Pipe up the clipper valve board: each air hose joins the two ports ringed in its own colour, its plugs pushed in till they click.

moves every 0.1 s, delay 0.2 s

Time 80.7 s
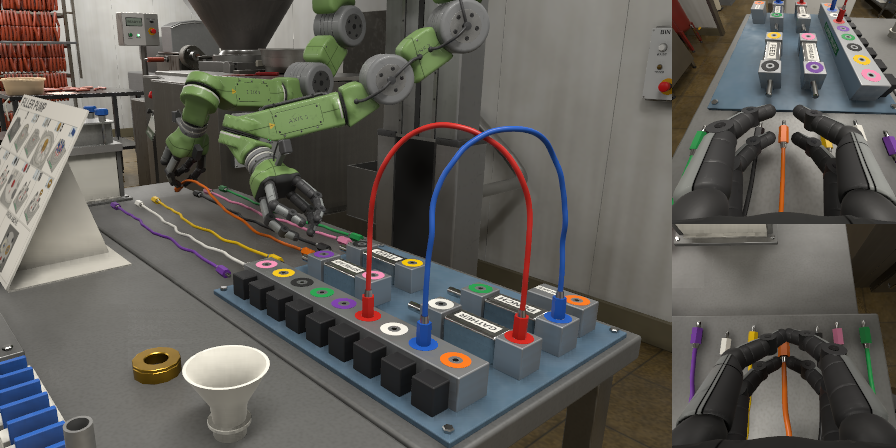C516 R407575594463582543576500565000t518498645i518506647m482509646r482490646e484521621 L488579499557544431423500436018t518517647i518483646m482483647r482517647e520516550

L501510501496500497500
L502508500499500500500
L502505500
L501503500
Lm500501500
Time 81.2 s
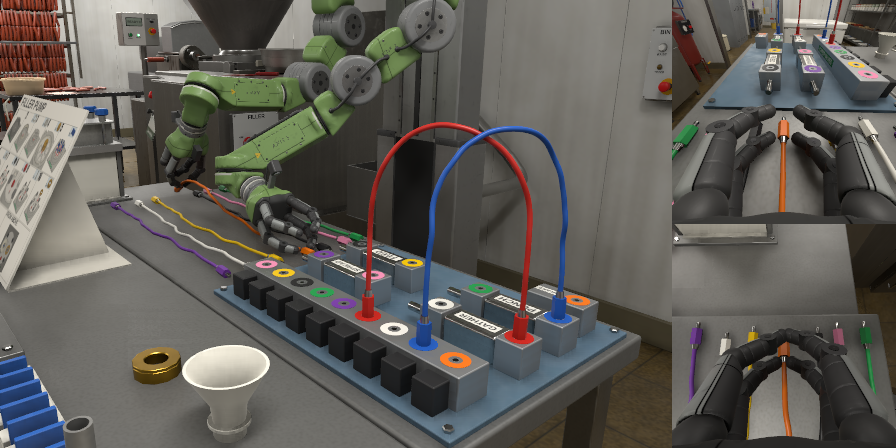C516 R407575594463582544576500565000t518498645i518506647m482509646r482490646e484521621 L487583500560534427423500436018t518517647i518483646m482482647r482517647e511516550

hold
hold
hold
Lm500501499
hold
hold
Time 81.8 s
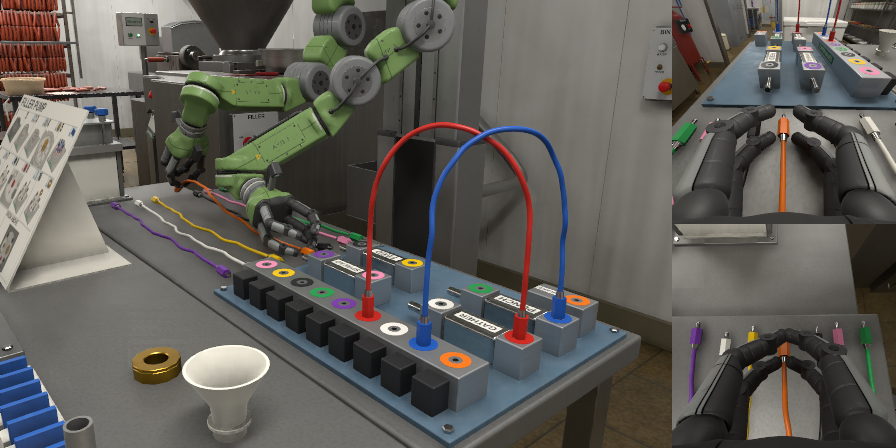C516 R407576594463582544576500565000t518498645i518506647m482509646r482490646e484521621 L487584500560534428423500436018t518517647i518483646m482483647r482517646e511516550

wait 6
Lm500500501
Lr500500499
hold
hold
hold
Lt500496500i500503500m500505500r500497501
Lt500495500i500504500m500506500
Lt500495500i500504500m500506499r500496500
Lt500495500i500505500m500507499r500495500
Lt500495500i500505500m500507499r500494500
Lt500495500i500505500m500502499r500499500
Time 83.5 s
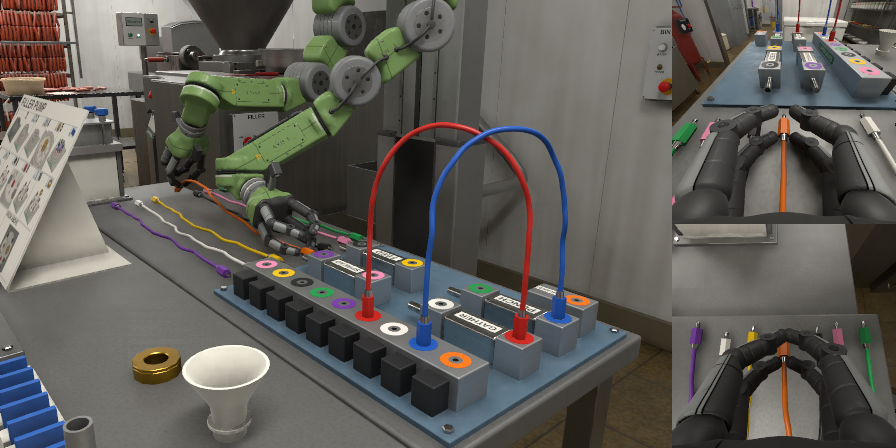C516 R407576594463582544576500565000t518498645i518506647m482509646r482490646e484521621 L487584500560534428423500436007t518510647i518488646m482487647r482514647e511516550

Lt500495500i500505500r500500499
Lt500495500i500505500
Lt500495500i500505500
Lt500494500i500506500
Li500507499
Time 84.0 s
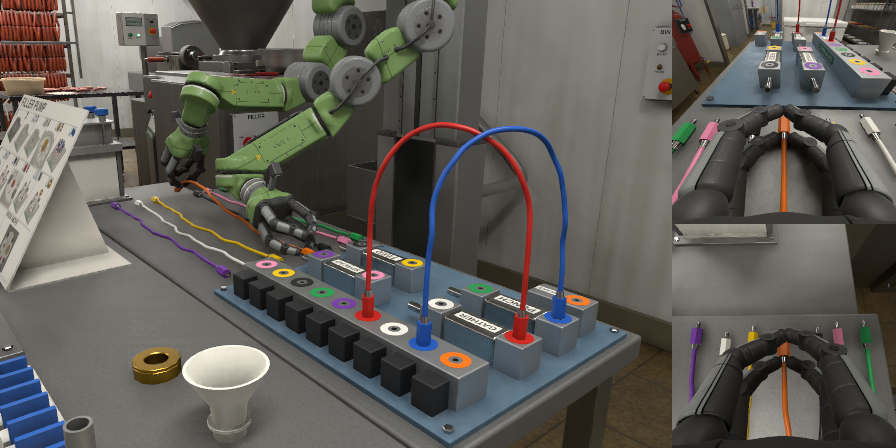C516 R407575594463582544576500565000t518498645i518506647m482509646r482490646e484521621 L487584499560534428423500436000t518505648i518492648m482488646r482513646e511516550

Lt500496499i500505498m500502500r500499500
Lt500491495i500514494m500510497r500490497
hold
Lt500491496i500514494
Lt500490495i500515493m500510496r500490496
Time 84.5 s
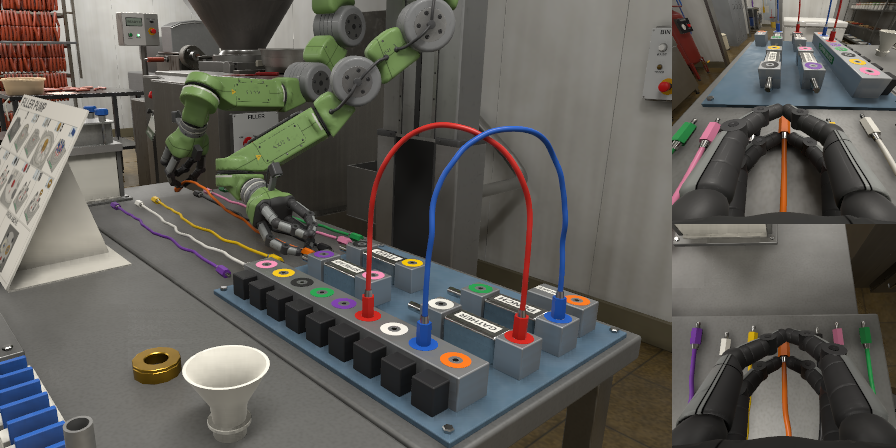C516 R407576594463582544576500565000t518498645i518506647m482509646r482490646e484521621 L487584500560534428423500436000t518503648i518493648m482491646r482511646e511516550

Lt500489495i500516492m500511495r500489495
Lt500488494i500518491m500512494r500488495
Lt500487494i500519491m500513494r500487494
Lt500486493i500520490m500514493r500485493
Li500521489m500516493r500484493
Lt500485492i500522488m500517492r500483492
Lt500484491i500524487m500518491r500482491
Lt500483491i500525487m500519491r500481491
Lt500482491i500526486m500520490r500479490
Lt500482490i500527485m500522489r500478489
Lt500481489i500528484m500523488r500477488
Lt500480489i500529483m500524487r500476488
Lt500479488i500531482m500525486r500475487
Lt500479487i500532480m500526485r500474485
Lt500478487i500533480m500527485r500473485
Lt500477486i500534478m500528483r500472484
L501499501501500501500i500535478m500529483r500470483
R502498500499500500500 L501496501503500503500t500476485i500536476m500531481r500469482
R503496499498500499500 L500492501506500506500t500475484i500537475r500468481
R504493497497500498500 L499486502511499510500t500474483i500538474m500533479r500467480
R505491496497500497500 L499482503516499513500i500539473m500534478r500466479
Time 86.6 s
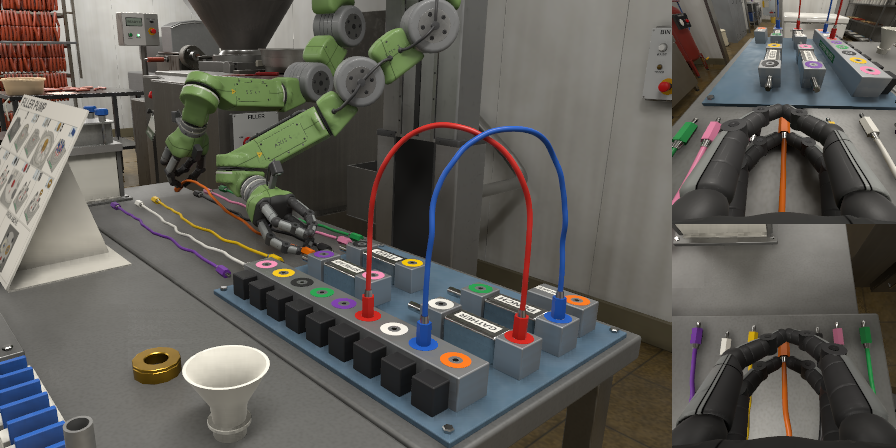C516 R407575593463583543576500565000t518498645i518506647m482509646r482490646e484521622 L487583500558540429423499436000t518502647i518493648m482491646r482510646e516517550

R506490495496500496500 L499479504519499516500t500473482i500540472m500535477r500466478
R506489494495500496500 L498477504521500517500t500472482i500541471m500535477r500465477
R506489494495500496500 L497477504521500517500t500472481i500541470m500536476r500464476
R504487494495500496500 L496476504520499517500t500471480i500542468m500537474r500463475
R501483493493499496500 L493474505519498517500t500470479i500543467m500538473r500462474
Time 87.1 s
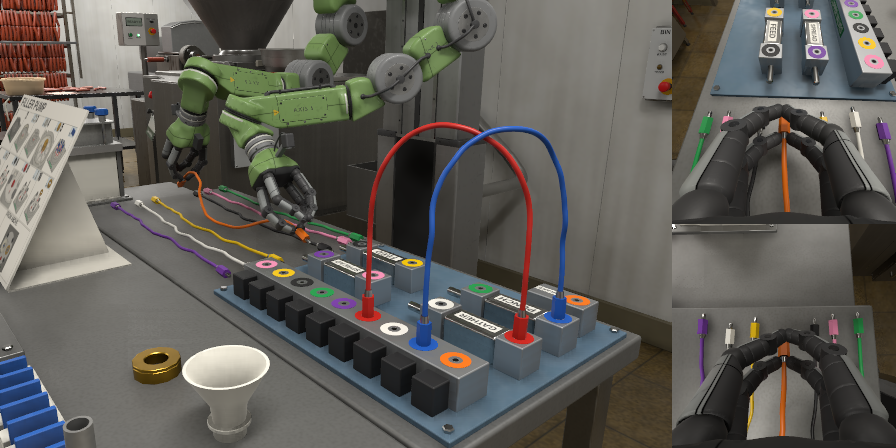C516 R409570590469588536576500565000t518498645i518506647m482509646r482490646e484519622 L485573502542575450424499436000t518502647i518493648m482491646r482510646e534514549

R497477491491497496500 L488469507518498518500i500544466m500539472r500461473
R492468488489495495500 L483464509515498518500t500469478i500545465m500540471r500460472
R488461485487493495500 L479459511513497517500t500468477i500545463m500541469r500459470
R484456483485492495500 L476457512512496517500t500468476i500546462r500458469
R483455483485491495500 L474456513512496517500t500467475i500547461m500542467r500458468
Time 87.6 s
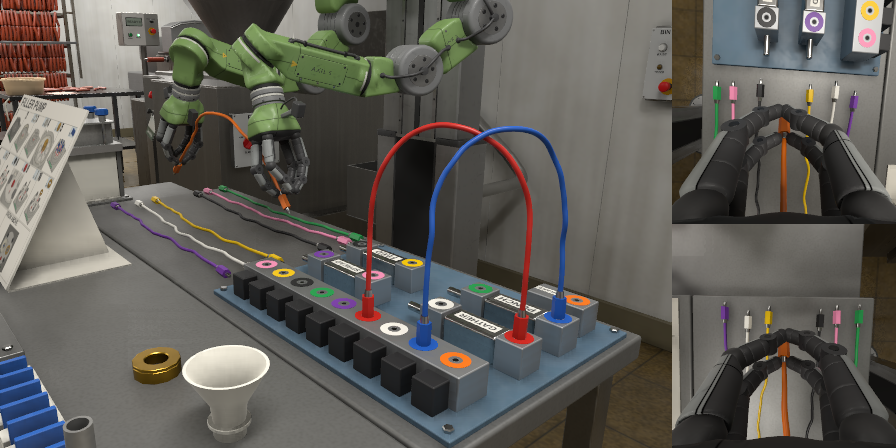C516 R407557584474595518571506570000t518498645i518506647m482509646r482490646e481515620 L477557507515596476427495432000t518502647i518493648m482491646r482510646e539510548

R483453482485491495500 L473455513512497517500i500548460m500543466r500457467
R483453482484492495500 L474455513511497517500t500466474i500548458m500544465r500456466
R483454482484492495500 L474455513511496517500i500549457m500544464r500455465
R484454482484491495500 L474456514512496518500t500465473i500550456m500545463r500455464
R484454481485491496500 L473456514512496518500t500465472i500550455m500546462r500454463
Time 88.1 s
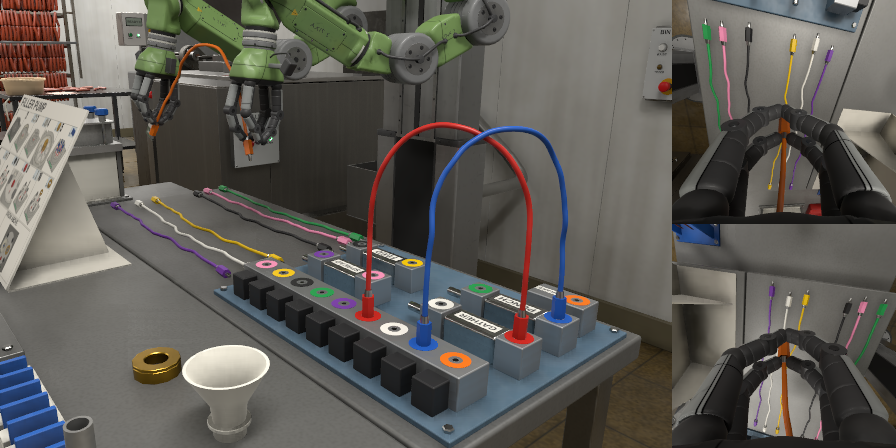C516 R398533574483598488561520577000t518498645i518506647m482509646r482490646e469505616 L462534514485599496434487426000t518502646i518493648m482491646r482510646e535505545

R484455482485492496500 L474458513511497517500t500464471i500551453m500546460r500453461
R485459483486493496500e482488497 L476461512510497515500t500464470i500551452m500547459r500453460e488498492
R488466486488494496500 L481467510509497513500t500463470i500552451m500548458r500452459
R492476491492495497500 L487477508506498510500t500463469i500552450m500548457r500452458
R496485495495497499500 L493486505504499506500t500462468i500553448m500549455r500451456
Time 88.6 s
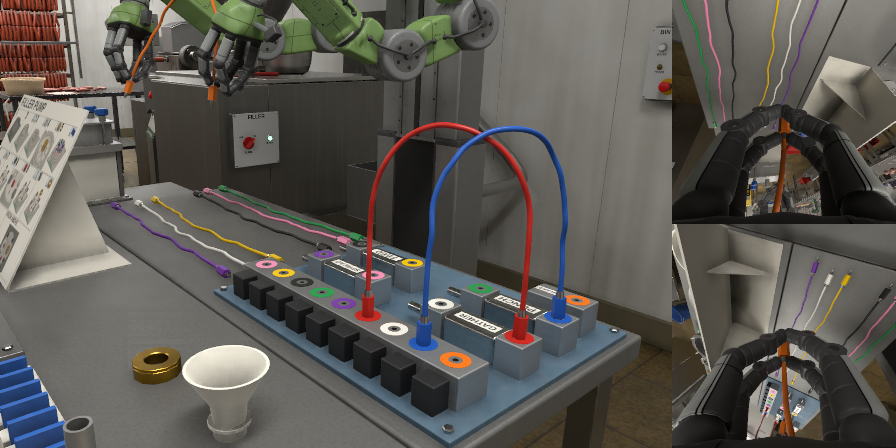C516 R389511563495592461552535578000t518498645i518506647m482509646r482490646e454494613 L447512521456589513444484419000t518501646i518493648m482491646r482510646e529504540

R500493498 L498494503i500553447m500549454r500450455
R502497500499500500500 Lt500461467i500554446m500550453r500450454
R502499500 Lt500461466i500554444m500550452r500449453
Lt500460465i500555443m500551451r500449452
hold
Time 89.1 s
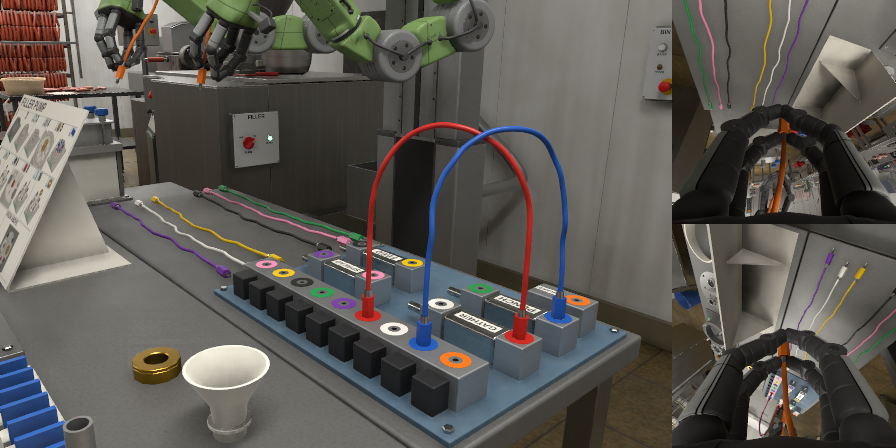C516 R389508562497591458551538577000t518498645i518506647m482509646r482490646e452492613 L445510522453587515445484418000t518501646i518493648m482491646r482510646e528504540

Lt500461465
R502500500
Li500555443
L502499500t500461466
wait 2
Lt500469475i500550456
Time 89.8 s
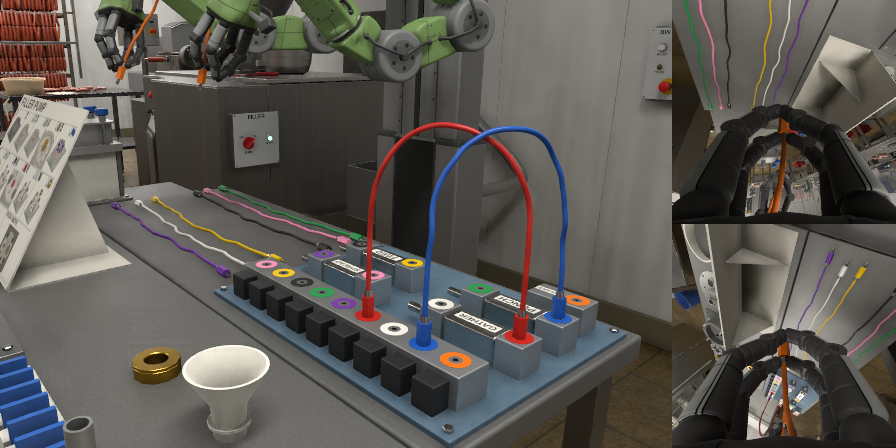C516 R389508562497591458551538577000t518498645i518506647m482509646r482490646e452492613 L445510522453587515445484418000t518501646i518492648m482491646r482510646e528504540

Lt500499496i500519488
Lt500519501i500489499
hold
Li500486501
hold
hold
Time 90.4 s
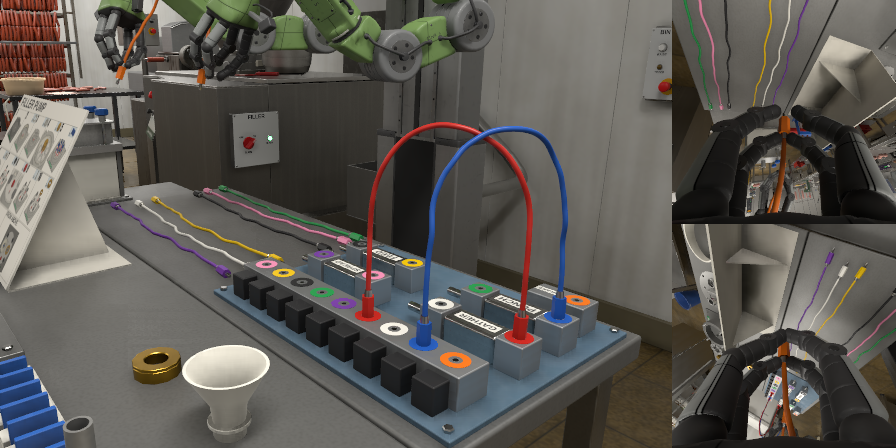C516 R389508562497591458551538577000t518498645i518506647m482509646r482490646e452492613 L445510522453587515445484418020t518519647i518483646m482491646r482510646e528504540

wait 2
Rt500509493i500473481
Rt500482502i500511500
hold
Ri500515501
hold
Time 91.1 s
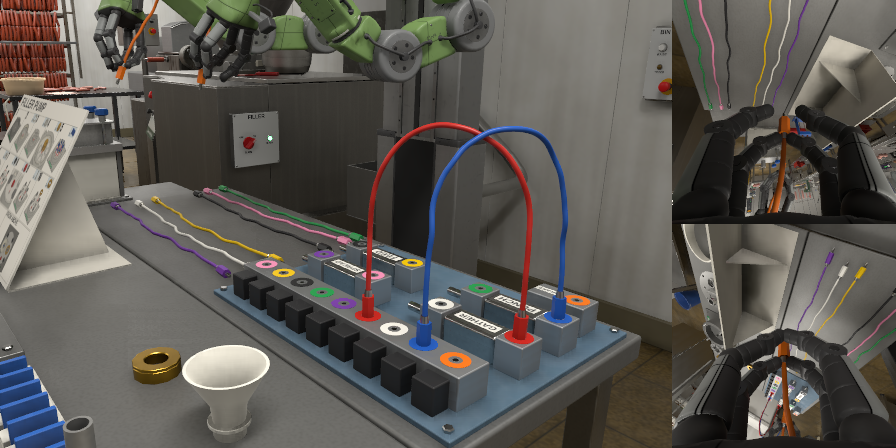C516 R389508562497591458551538577008t518486646i518510646m482509646r482490646e452492613 L445510522453587515445484418023t518520647i518481647m482491646r482510646e528504540

Rt500499500
hold
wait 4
R502498500
hold
hold
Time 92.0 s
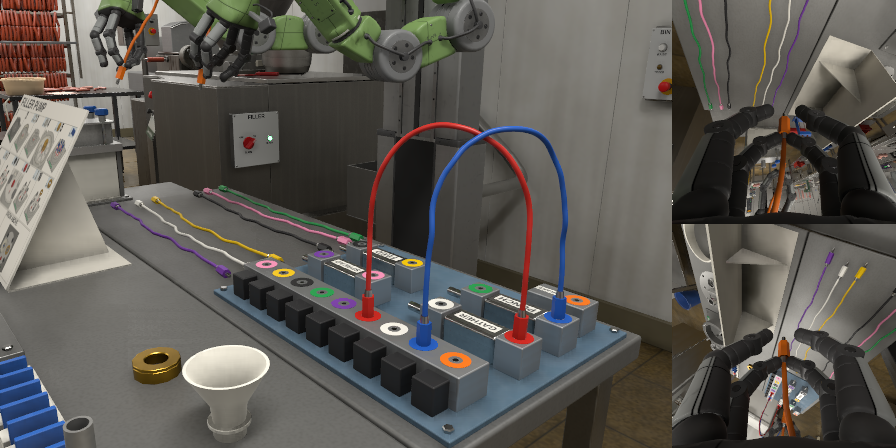C516 R389508562497591458551538577023t518481647i518519646m482509646r482490646e452492613 L445510522453587515445484418023t518520647i518481647m482491646r482510646e528504540

hold
B501502502
B502505508
R502499500 B505510518
L502500498500500501500 B508515528
B510520537
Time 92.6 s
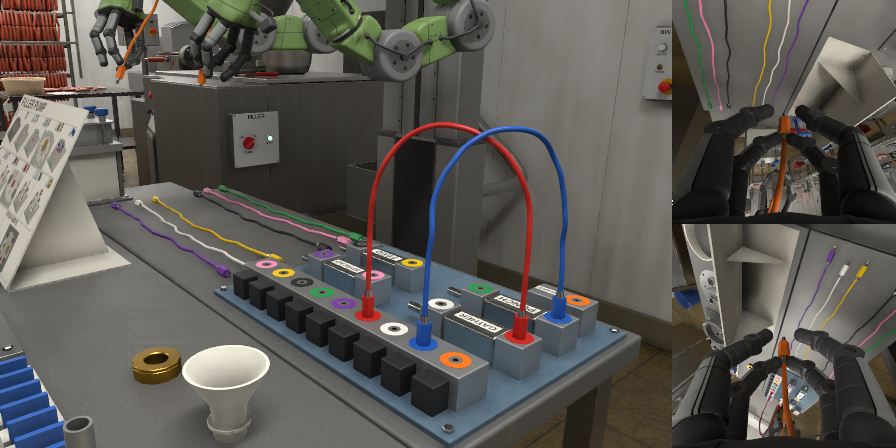C516 R390508557498591458549538578023t518481647i518519646m482509646r482490646e452492609 L447509519453587513446484417023t518520647i518481647m482491646r482510646e530504537

B512525546
B514529554
B515533561
B516537568
B518540574
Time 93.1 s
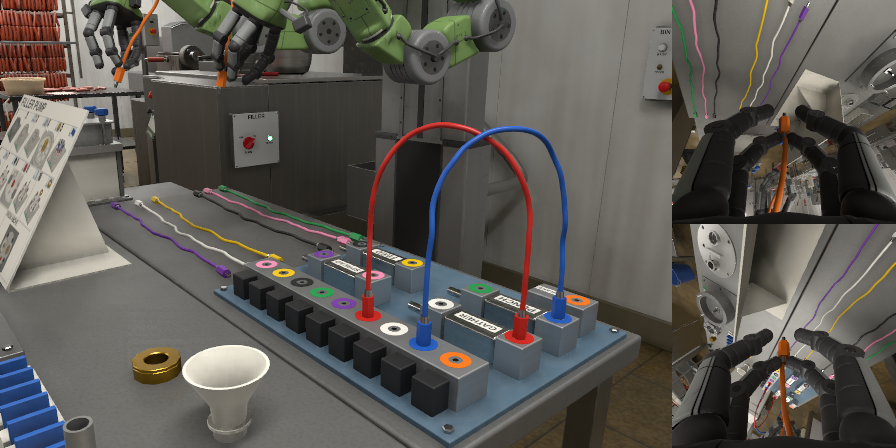C516 R405508517505591458535537586023t518481647i518519646m482509646r482490646e457492579 L468510489451587505462484409023t518520647i518481647m482491646r482510646e546505523

B519542578
B520544581
B520546584
B520547585
B520546584
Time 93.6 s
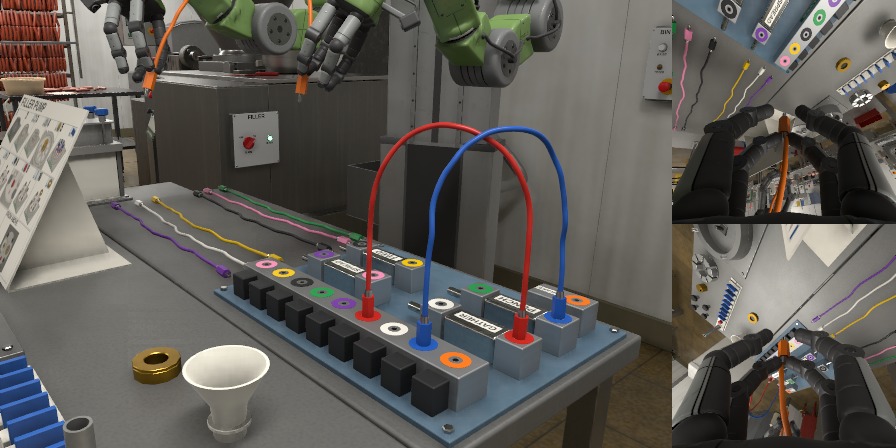C516 R443508460517591462509537592023t518481647i518519646m482509646r482490646e475492535 L511510451451587491489484402023t518520647i518481647m482491646r482510646e577505505

B520545583
B519544581
B518543578
B518540574
B517537568
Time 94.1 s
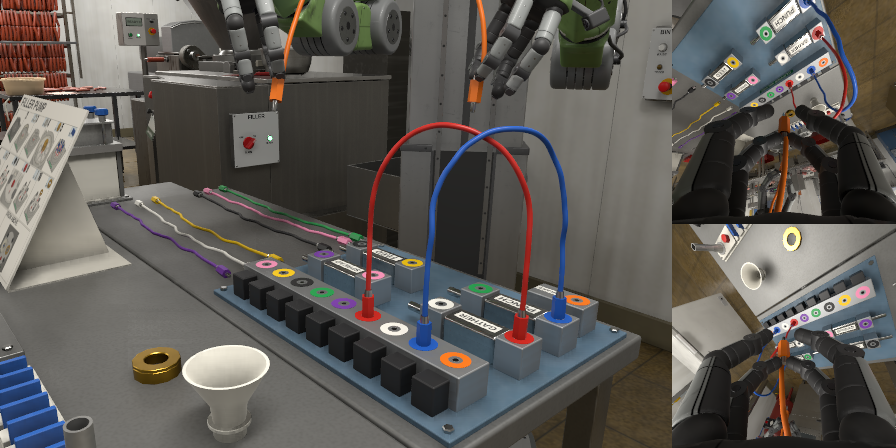C516 R499508415527591468482537591023t518481647i518519646m482509646r482490646e507492496 L567510426456587477518484403023t518520647i518481647m482491646r482510646e613505498

B516533562
B514529554
B512524546
B509520537
B507515528
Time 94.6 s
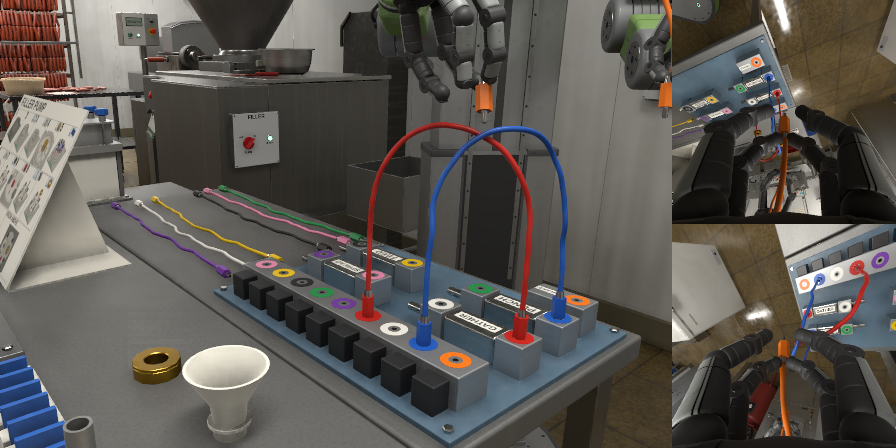C516 R543508394533591474464537585023t518481647i518519646m482509646r482490646e537492474 L607510419461587469537484409023t518520647i518481647m482491646r482510646e640505498

B505510518
B502504508
hold
hold
hold
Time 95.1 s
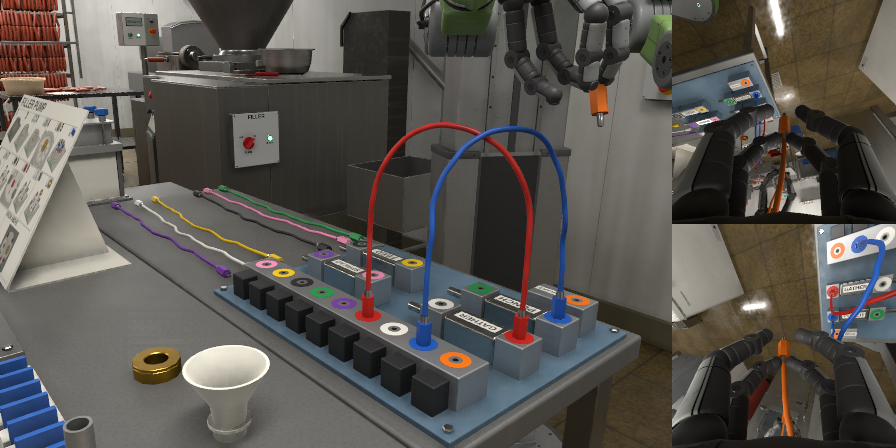C516 R560508389534591477458537582023t518481647i518519646m482509646r482490646e546492469 L622510419464587466544484412023t518520647i518481647m482491646r482510646e647505500

hold
hold
hold
hold
hold
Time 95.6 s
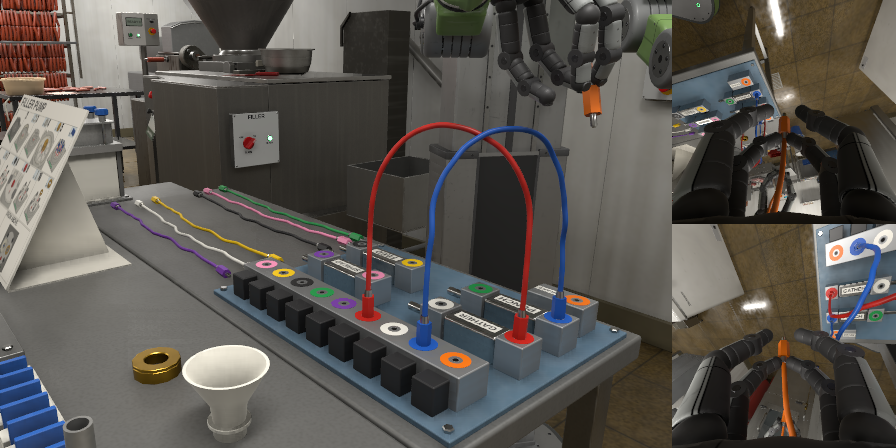C516 R559508389535591476458538583023t518481647i518519646m482509646r482490646e546492469 L621510419464587466544483412023t518520647i518481647m482491646r482510646e647505500

hold
R494499501500499501500 L493499503501499500500
R489499499500498502500 L485499506502497500500
R479498497500495504500 L472499509505495499500
R470498495500493506500 L460498512507493499500
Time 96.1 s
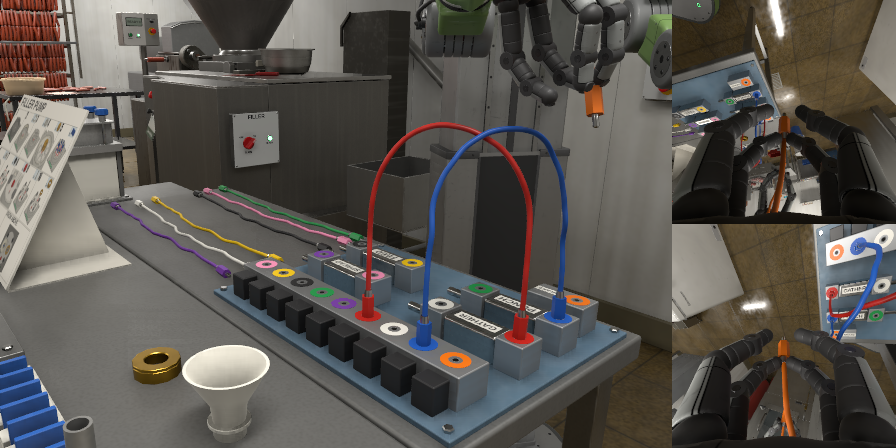C516 R557508389534591477456537582023t518481647i518519646m482509646r482490646e545491469 L619510420465587466545485412023t518520647i518481647m482491646r482510646e646505500

R462498494500492508500e494491494 L449498515508491499500e479489498
R458498493499492508500 L444498516509489499500
R460497494500492508500 L447498516508490498500
R466499495500493507500 L455499514507492499500
R476504497501495505500 L468503511505494500500
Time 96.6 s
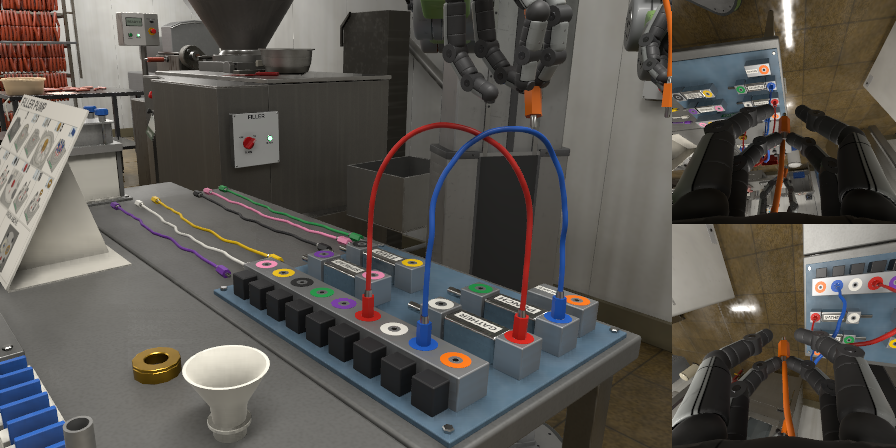C516 R540508386526594480443532575023t518481647i518519646m482509646r482490646e539483464 L596509426471592473558495419023t518520647i518481647m482491646r482510646e635500498

R486511498503497503500 L481511507504496500500
R495524499506498501500e497500492 L493524504e499513503
R500538500509499499500e498504491 L499537502500500501500e505521510
R502550500512500498500 L502548502
R501555500513501498500 L501555502
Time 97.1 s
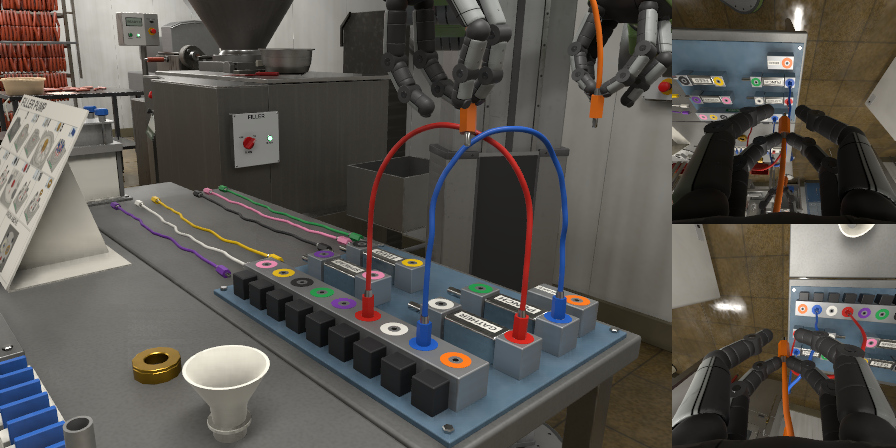C516 R530515384523597489435523573023t518481647i518519646m482509646r482490646e536482460 L583517429475594478564499423023t518520647i518481647m482491646r482510646e631503499

R500558499514500498500 L501558501499500501500
R500559500514500498500 L501557501
R500556500512500499500 L501554502
R501551501509500499500 L501550502
R501542501505500499500 L502542502
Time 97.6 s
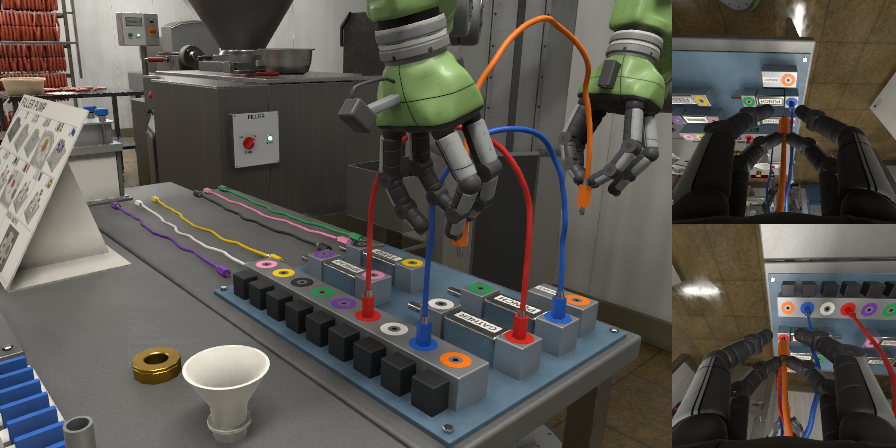C516 R530545384526595514436507577023t518481647i518519646m482509646r482490646e534487449 L584546429474594477564499423023t518520647i518481647m482491646r482510646e635518507

R501533502502501500500 L502532502
R501522502 L501521502
R501512502 L501512502
R501504501 L501506502
R501501501500500500500
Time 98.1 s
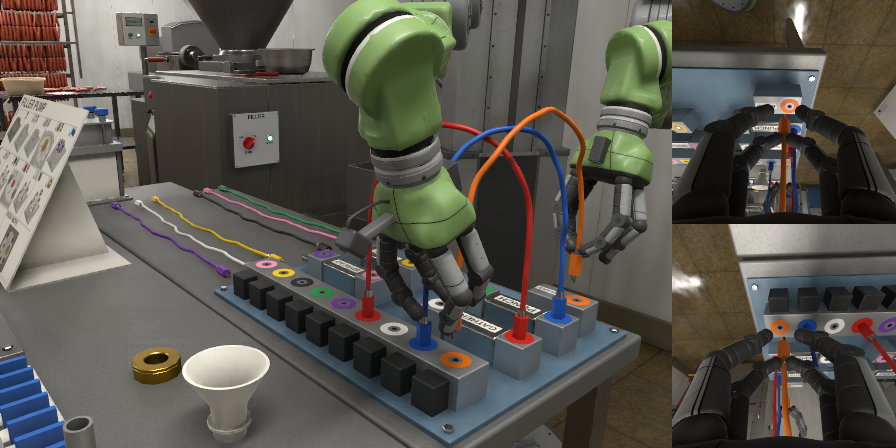C516 R530564384527594521436501577023t518481647i518519646m482509646r482490646e533490444 L584564429473594477564499423023t518520647i518481647m482491646r482510646e637522510

R501499501
hold
hold
hold
R501499501 L501499500
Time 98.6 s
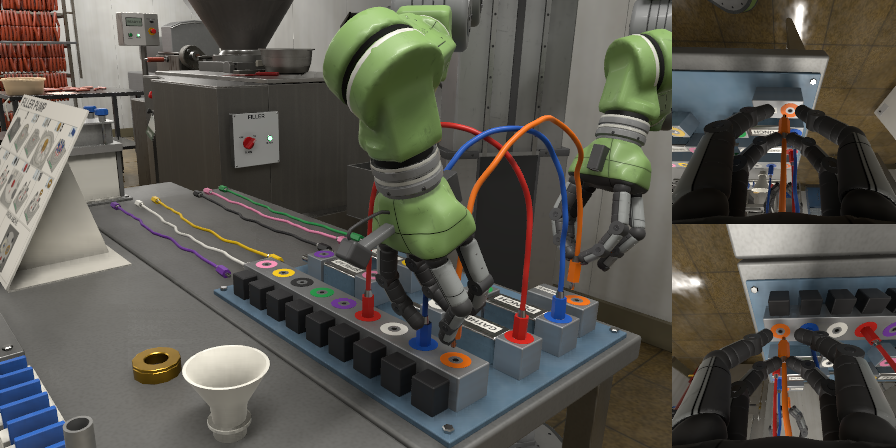C516 R530565384527594521436501577023t518481647i518519646m482509646r482490646e533490444 L584565430473594477564499423023t518520647i518481647m482491646r482510646e637523510

R501501501 L501500498501500499500
R502502500 L502502496502500498500
R502503499 L502502495503500497500
R502504499 L502503496
R502504500 L501504498501500498500
R502504501 L501505500
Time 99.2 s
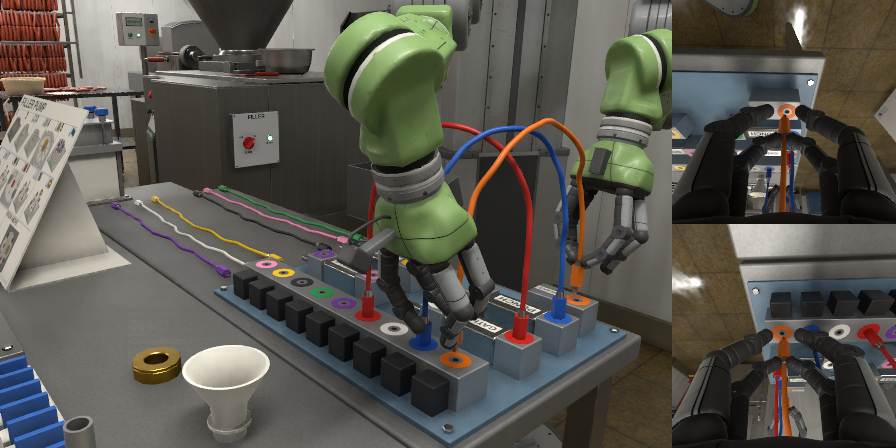C516 R530566383527594521436501577023t518481647i518519646m482509646r482490646e533489442 L584566427476595480564500423023t518520647i518481647m482491646r482510646e636521506

R501504502 L501504501
R501503502 L501505502
R501503503 L501503501
L501503501
hold
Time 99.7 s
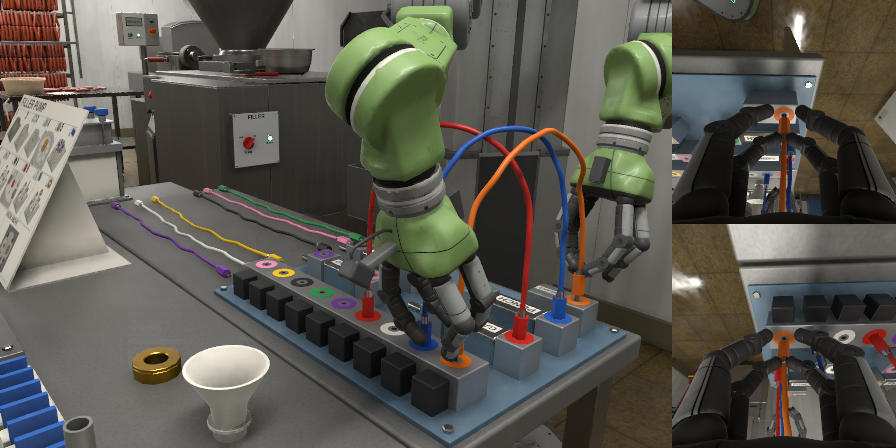C516 R531568382528594521436501577023t518481647i518519646m482509646r482490646e533489441 L584568427477595480564499423023t518520647i518481647m482491646r482510646e635521506

hold
R501503502 L501504501
L501505501
L502507502
R501504503 L502510502
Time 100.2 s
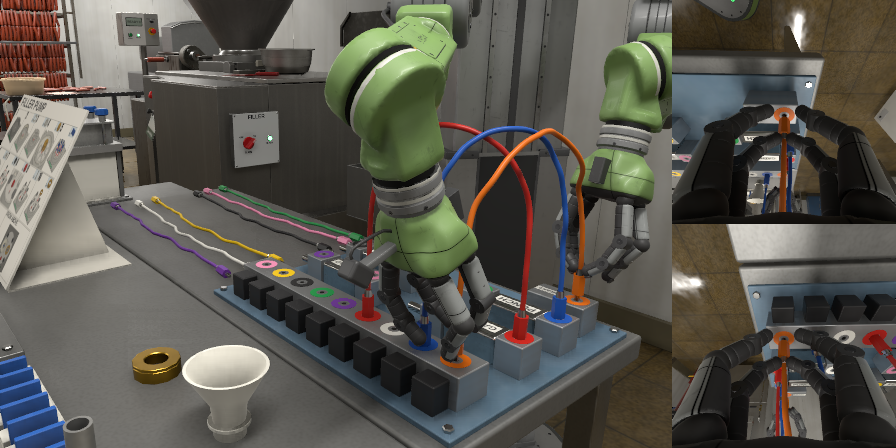C516 R531569382528594521436502577023t518481647i518519646m482509646r482490646e533489441 L584568427477595480564499423023t518520647i518481647m482491646r482510646e635522506

L502515502
R501504502 L502517502
L503518504
L503520504
hold
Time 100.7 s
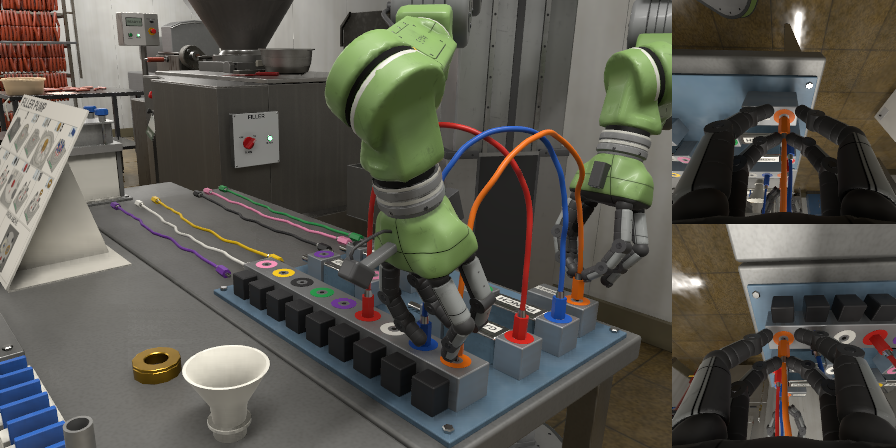C516 R531569383528594521436502577023t518481647i518519646m482509646r482490646e532489441 L584570427476595479564499423023t518520647i518481647m482491646r482510646e636522507

L502515502
R500507501 L502512502
R500511502 L501509502
R501515503 L501504501
R501517504 L501500501
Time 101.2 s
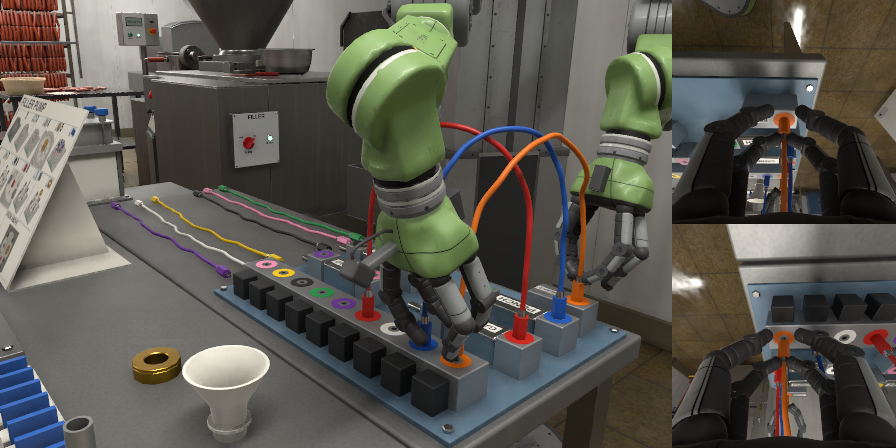C516 R531570383528594521436502577023t518481647i518519646m482509646r482490646e532489441 L584571427476595479564499423023t518520647i518481647m482491646r482511646e636523507

R502518504 L500499500
R501515505 L500498500
hold
R501513504 L500498500501500500500
R501509504
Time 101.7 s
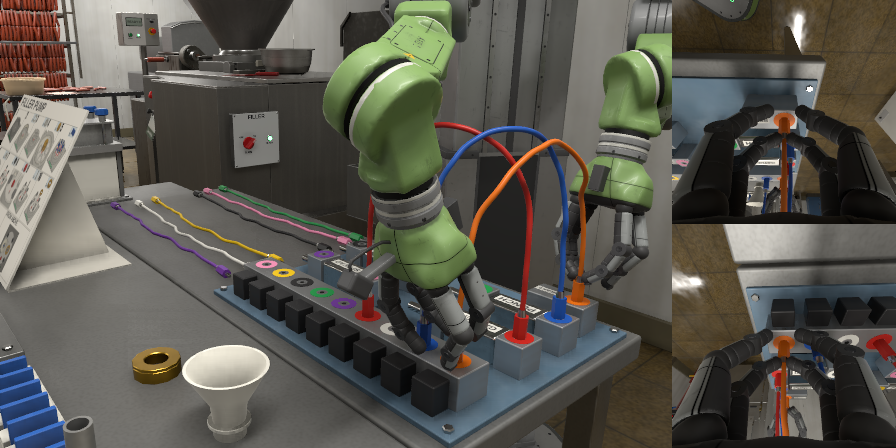C516 R531571382528594521436502577023t518481647i518519646m482509646r482490646e532487439 L585571427477595480564499423023t518520647i518481647m482491646r482511646e635522506

R501504503
R501500502
R501497502
hold
R501497502
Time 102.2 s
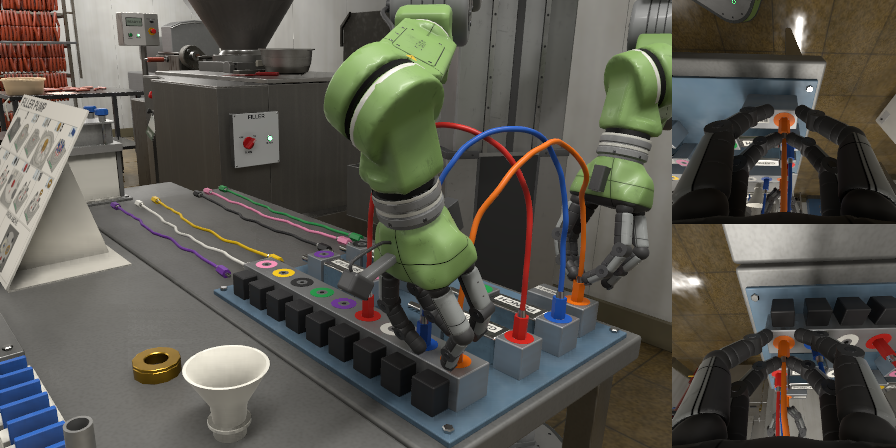C516 R531571382528594522436501577023t518481647i518519646m482509646r482490646e532489441 L584570427477596482564500423023t518520647i518481647m482491646r482510646e635522506

hold
hold
R501497502
hold
L501497501
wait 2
Rt500502500i500498500m500478487r500521488 Lt500497500i500502500m500520488r500481489
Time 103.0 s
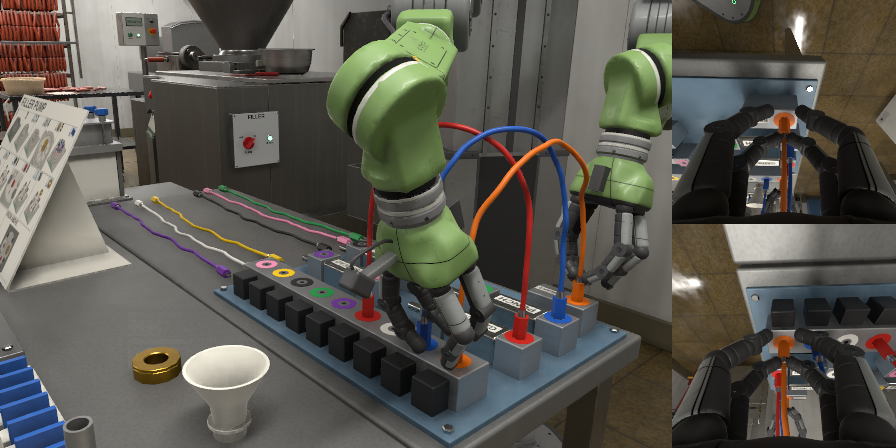C516 R531571382527594521436501577023t518481647i518519646m482509646r482490646e533490441 L584570427478596482564500423023t518520647i518481647m482491646r482510646e635522506

Rm500511501r500490501 Lm500489501r500509501
R501498502t500502500i500498500m500512501r500489501 L501498501m500487501r500511501
R501499502m500514501r500488501 L501499501m500486501r500512501
R501499503m500506501r500495501 L502500503m500494501r500505501
R500495502m500499500r500501500 L502497503m500501500r500499500
R498487501r500503500 L503488503m500504500r500496500
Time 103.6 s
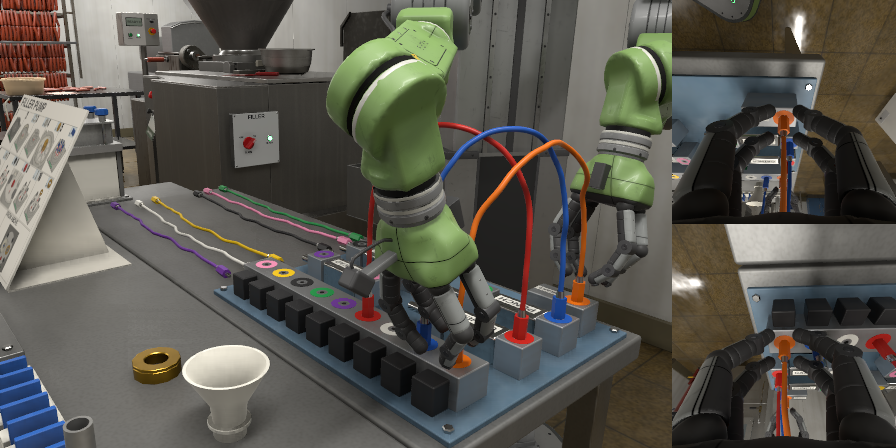C516 R531570382527594521436501577019t518483647i518517646m482520647r482479647e533489441 L585570427477596481564500423018t518517647i518483646m482479647r482521647e635522506

R497476500499500500500m500497500r500503500 L504478505
R497466500497500501500m500498500 L505467505
R498456501495500501500 L504458505
R499449503493500501500 L503451505499500501500
R500444504490500502500 L502447504
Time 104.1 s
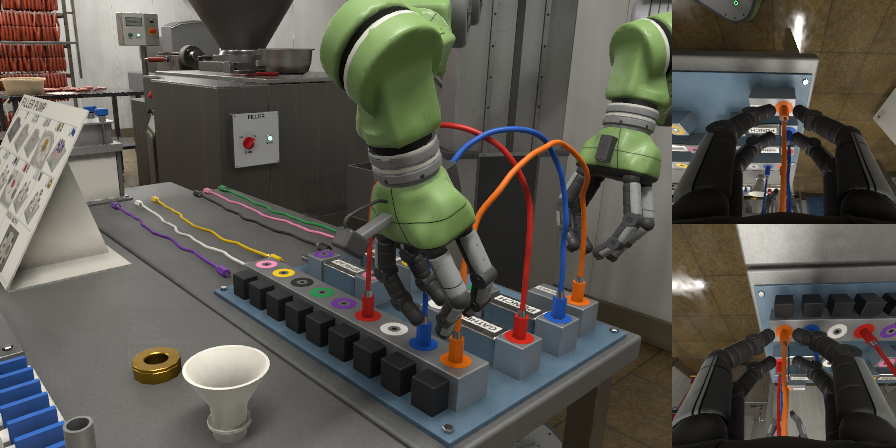C516 R529557381527595517436504577019t518483647i518517646m482517647r482483647e533489445 L586557428477595481564500423018t518517647i518483646m482483647r482517647e636519506

R500442505489500502500 L501445503499500501500
R501441505488500502500 L500443502499500502500
R501443505489500502500 L500445502
R501447505490500502500 L501449502499500501500
R505457506492502500500 L507459499498502501500
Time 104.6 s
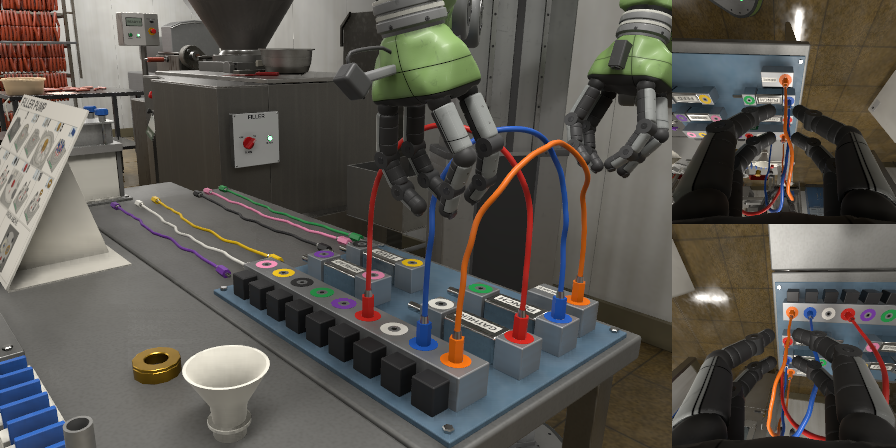C516 R529525382523597495436518575019t518483647i518517646m482517647r482483647e535485456 L586526430474594479564500423018t518517647i518483646m482483647r482517647e633510501

R511469509494505498500 L516471495496506501500
R520482513496509496500 L528484489493510500500
R529493517498513493500 L541494483490514500500
R535499521500516491500 L550499479489518500500
R538501523500517490500 L554500477487520500500
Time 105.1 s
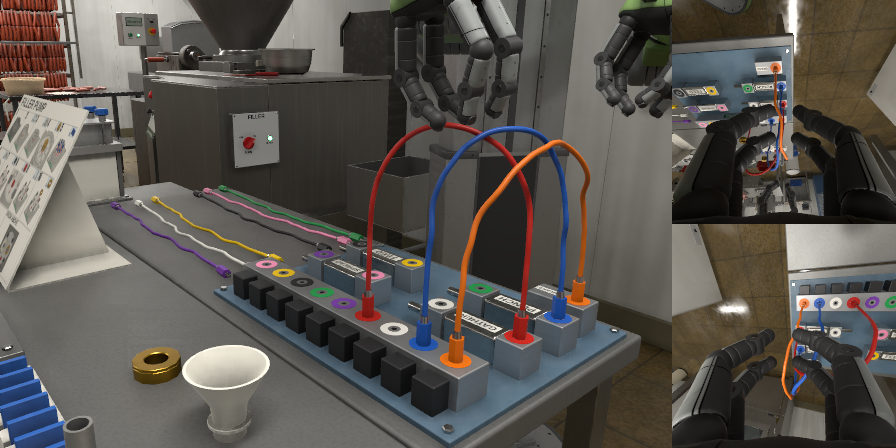C516 R536514387526595484447528580019t518483647i518517646m482517647r482483647e539487465 L596515425470592473553493416018t518517647i518483646m482483647r482517647e637504499

R538502523500517490500 L553501477487519500500
R535502521501516490500 L548501479488517499500
R528501517501513492500 L537500483490513499500
R519501512501509495500 L525500488493509500500
R510501507500505497500 L514500493496505500500
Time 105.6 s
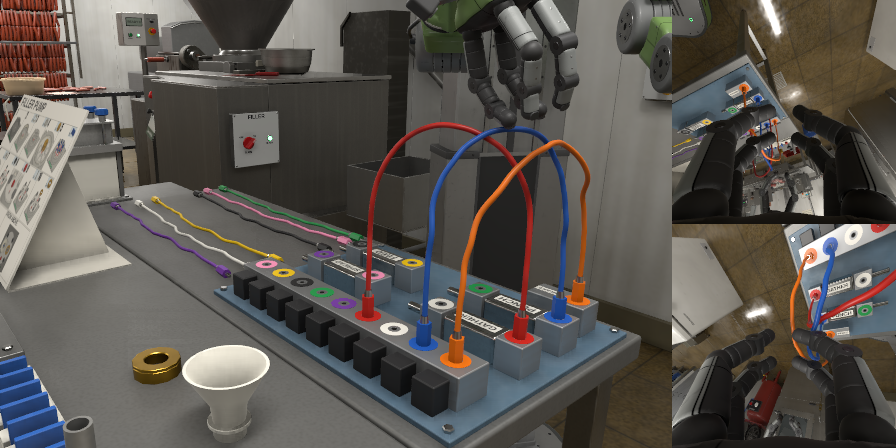C516 R555515398535590474479535591019t518483647i518517646m482517647r482483647e544500477 L623516413460585466523473406018t518517647i518483646m482483647r482517647e647506497

R504500504 L506500498
hold
hold
hold
hold
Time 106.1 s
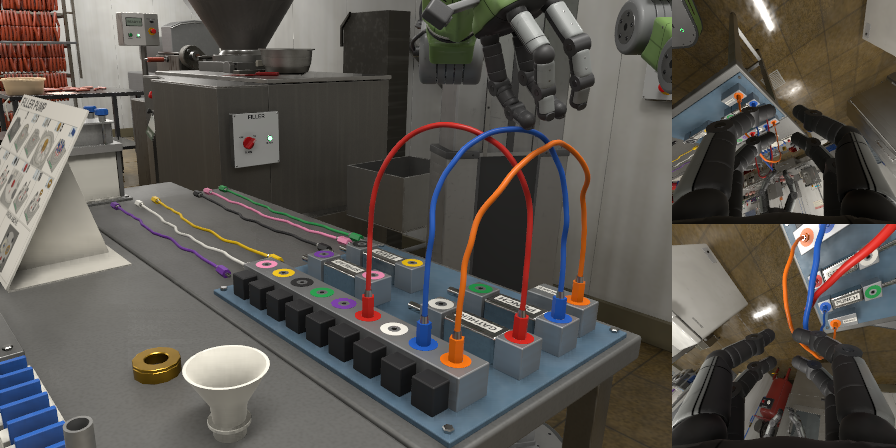C516 R557515399536589473482535592019t518483647i518517646m482517647r482483647e545502479 L625516411459584465520471406018t518517647i518483646m482483647r482517647e649507497

hold
R500500500 L500500502
hold
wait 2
B500499498
L501500501 B498495492
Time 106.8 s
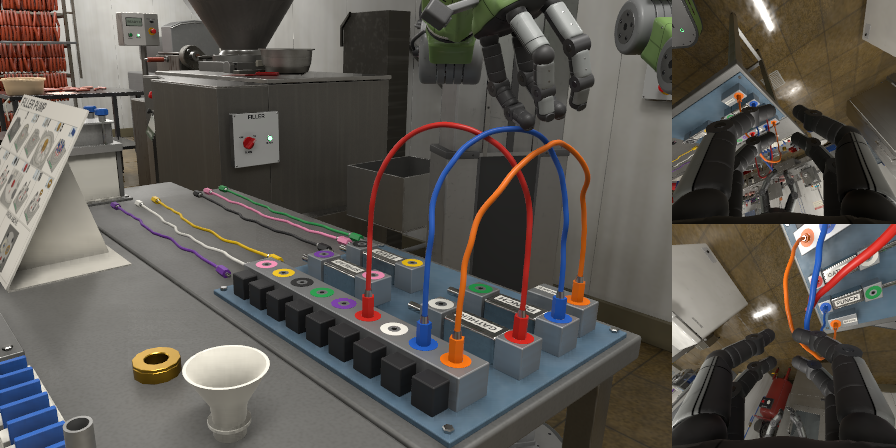C516 R557515398536589473482535592019t518483647i518517646m482517647r482483647e545502478 L625516411459584465520471406018t518517647i518483646m482483647r482517647e649507497

B496490482
B493484472
B491479462
B489474454
B487469445
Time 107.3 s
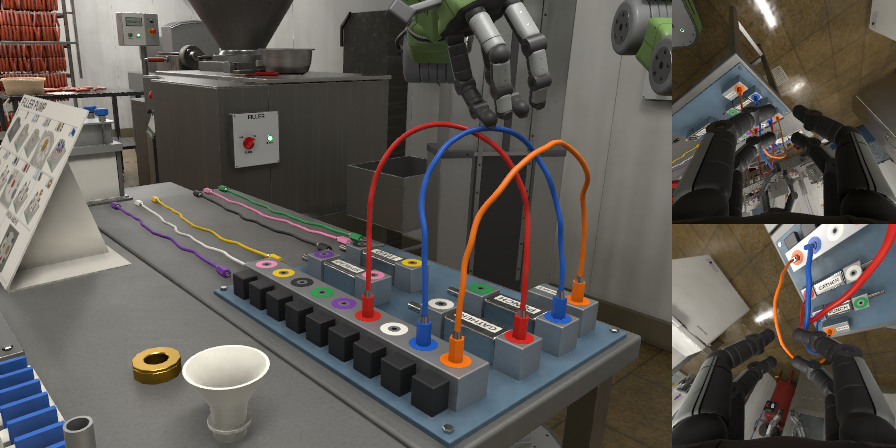C516 R537515404533590470491535593019t518483647i518517646m482517647r482483647e534502484 L606516411456584469512471405018t518517647i518483646m482483647r482517647e639507495

B484465438
B482462432
B481460427
B480457422
B479455418
